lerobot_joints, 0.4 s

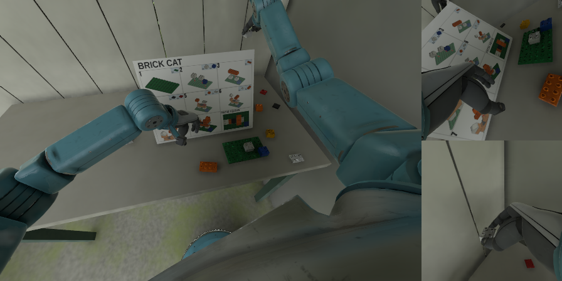R joints 86 28 -19 46 2 -65 91, 794 -501 262, 72 10 -68, 15 -99 0, 14, tips 16 26 124, 15 66 125, 6 44 63. L joints 80 10 -75 97 51 -70 27, 497 -95 80, 0 1 -100, -57 82 1, 53, tips 15 -13 125, 21 -81 125, 4 -80 125. Torso joints 194. Base. Camera 184 -31 486, 53 -25 -81, -43 -90 0
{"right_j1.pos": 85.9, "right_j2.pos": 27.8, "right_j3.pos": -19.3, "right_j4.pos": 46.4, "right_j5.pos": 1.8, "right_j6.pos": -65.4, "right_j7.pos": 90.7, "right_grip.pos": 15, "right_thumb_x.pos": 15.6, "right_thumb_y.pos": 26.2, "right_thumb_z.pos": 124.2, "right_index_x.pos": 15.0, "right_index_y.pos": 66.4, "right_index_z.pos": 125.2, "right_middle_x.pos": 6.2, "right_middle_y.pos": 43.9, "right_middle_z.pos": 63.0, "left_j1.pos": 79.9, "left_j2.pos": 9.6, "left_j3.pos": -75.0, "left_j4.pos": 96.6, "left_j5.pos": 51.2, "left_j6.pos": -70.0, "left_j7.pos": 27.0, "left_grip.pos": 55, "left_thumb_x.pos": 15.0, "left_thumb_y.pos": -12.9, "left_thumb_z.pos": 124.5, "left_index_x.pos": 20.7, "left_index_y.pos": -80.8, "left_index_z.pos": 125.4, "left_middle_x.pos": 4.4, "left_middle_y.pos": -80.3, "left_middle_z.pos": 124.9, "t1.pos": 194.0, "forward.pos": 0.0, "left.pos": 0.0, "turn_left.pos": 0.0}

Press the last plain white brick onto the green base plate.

{"right_j1.pos": 90.2, "right_j2.pos": 20.2, "right_j3.pos": -21.8, "right_j4.pos": 43.6, "right_j5.pos": -3.6, "right_j6.pos": -69.0, "right_j7.pos": 95.7, "right_grip.pos": 0, "right_thumb_x.pos": 17.5, "right_thumb_y.pos": 49.8, "right_thumb_z.pos": 116.4, "right_index_x.pos": 18.4, "right_index_y.pos": 43.5, "right_index_z.pos": 117.3, "right_middle_x.pos": 6.2, "right_middle_y.pos": 43.9, "right_middle_z.pos": 62.9, "left_j1.pos": 79.9, "left_j2.pos": 9.6, "left_j3.pos": -75.0, "left_j4.pos": 96.6, "left_j5.pos": 51.2, "left_j6.pos": -70.0, "left_j7.pos": 27.0, "left_grip.pos": 55, "left_thumb_x.pos": 15.1, "left_thumb_y.pos": -12.9, "left_thumb_z.pos": 124.6, "left_index_x.pos": 20.6, "left_index_y.pos": -80.5, "left_index_z.pos": 125.4, "left_middle_x.pos": 4.3, "left_middle_y.pos": -80.1, "left_middle_z.pos": 124.9, "t1.pos": 194.0, "forward.pos": 0.0, "left.pos": 0.1, "turn_left.pos": 0.0}
